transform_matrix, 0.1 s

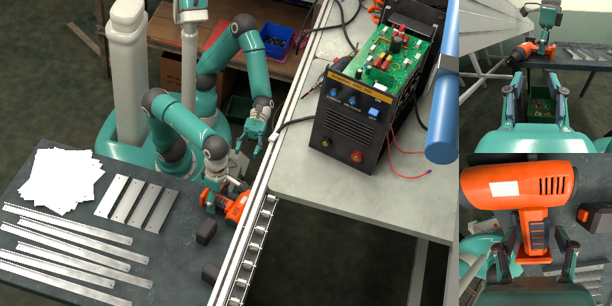R 306 -471 710, 8 -2 -100, -25 -97 0, 72. L 339 -241 709, -1 -100 0, -100 1 0, 48. Camera 581 -1707 2342, -13 66 -74, 96 27 6
right matrix: 0.966 -0.246 0.081 0.306 -0.245 -0.969 -0.023 -0.471 0.084 0.002 -0.996 0.710; gripper: 0.072
left matrix: 0.002 -1.000 -0.006 0.339 0.004 0.006 -1.000 -0.241 1.000 0.002 0.004 0.709; gripper: 0.048

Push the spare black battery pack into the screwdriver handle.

right matrix: 0.961 -0.255 0.103 0.305 -0.253 -0.967 -0.033 -0.473 0.108 0.006 -0.994 0.727
